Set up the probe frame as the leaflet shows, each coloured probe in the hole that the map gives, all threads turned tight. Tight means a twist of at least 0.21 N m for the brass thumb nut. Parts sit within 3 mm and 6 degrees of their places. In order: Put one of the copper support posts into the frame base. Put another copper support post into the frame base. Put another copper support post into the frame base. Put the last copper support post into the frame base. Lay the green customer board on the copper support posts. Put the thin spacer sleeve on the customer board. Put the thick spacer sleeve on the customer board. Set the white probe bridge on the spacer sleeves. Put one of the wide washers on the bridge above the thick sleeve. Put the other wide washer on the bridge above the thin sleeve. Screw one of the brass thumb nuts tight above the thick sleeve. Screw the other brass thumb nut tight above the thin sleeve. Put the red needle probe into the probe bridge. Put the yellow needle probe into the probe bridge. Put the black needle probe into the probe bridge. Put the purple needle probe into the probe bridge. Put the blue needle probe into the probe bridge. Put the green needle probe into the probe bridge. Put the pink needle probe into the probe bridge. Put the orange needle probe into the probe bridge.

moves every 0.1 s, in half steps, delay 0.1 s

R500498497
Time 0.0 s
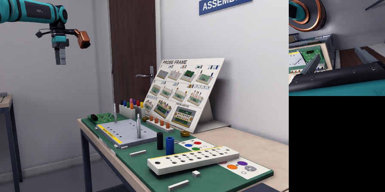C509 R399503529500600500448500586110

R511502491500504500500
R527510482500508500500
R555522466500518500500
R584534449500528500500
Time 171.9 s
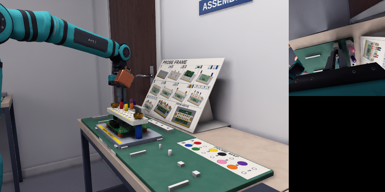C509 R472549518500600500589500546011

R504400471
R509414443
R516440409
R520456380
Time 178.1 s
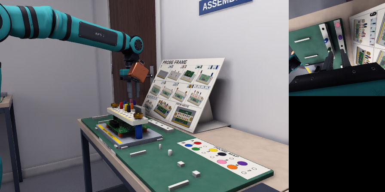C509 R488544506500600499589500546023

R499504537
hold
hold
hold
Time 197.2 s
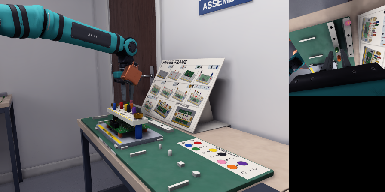C509 R481545501500600500589500546023

R498522496
R498530496
R497530497
R499520499
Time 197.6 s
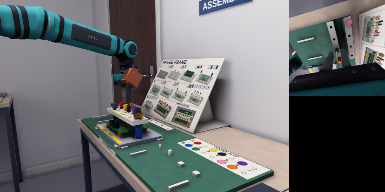C509 R481550501500600500589500546023

hold
hold
hold
R499498499500500500477
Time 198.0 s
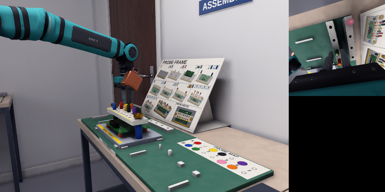C509 R481551501500600500589500546023

hold
hold
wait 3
R500482497
R500460497
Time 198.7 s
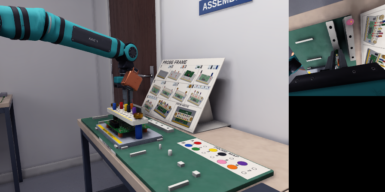C509 R481551501500600500589500546011

R500426497
R498400493
R494400473
R490412445
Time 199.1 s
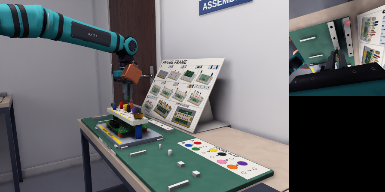C509 R481542501500600500589500546011

R486434409
R482448383
R481458366
R479462362
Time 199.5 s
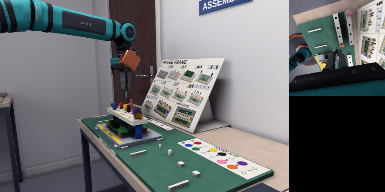C509 R479529487500600500589500546011

R479468362
R479472365
R481480378
R484490393
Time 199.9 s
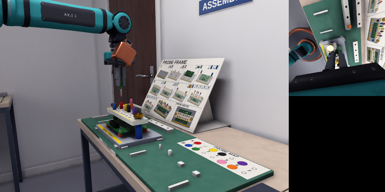C509 R476524465500600500589500546011

R488512421
R492530447
R494540468
R496540480
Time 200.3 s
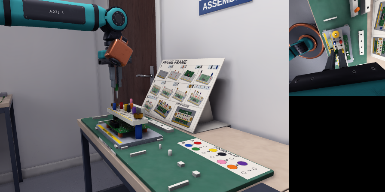C509 R475527453500600500589500546011

R497528489
hold
hold
hold
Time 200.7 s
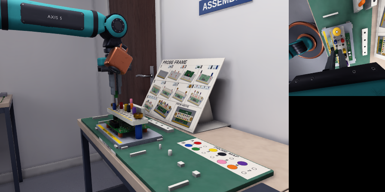C509 R474531451500600500589500546011

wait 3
R497508497
R497518497
R497528497
R499534499
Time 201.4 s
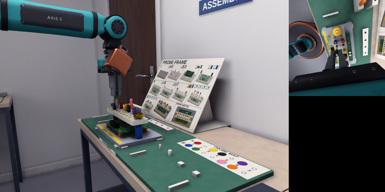C509 R474533451500600500589500546011

R499538499
R499540499
R499538499
R499534499
